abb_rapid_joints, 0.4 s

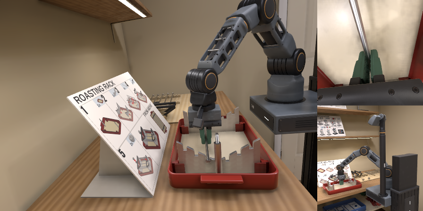R joints -42 42 87 0 51 -45, 448 346 42, 0 0 -100, 100 -6 0, 7. Torso joints 519. Base. Camera 486 909 332, 17 -95 -28, -98 -13 -14
MoveAbsJ [-41.8,41.7,87.0,-0.3,51.4,-44.6], vmax, fine, tool0;
g_MoveTo 7.1;
Set_torso [519.0];
Set_base [0.0,0.0,0.0];

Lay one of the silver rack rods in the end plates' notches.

MoveAbsJ [-41.7,41.8,87.1,-0.1,51.0,-44.8], vmax, fine, tool0;
g_MoveTo 20.1;
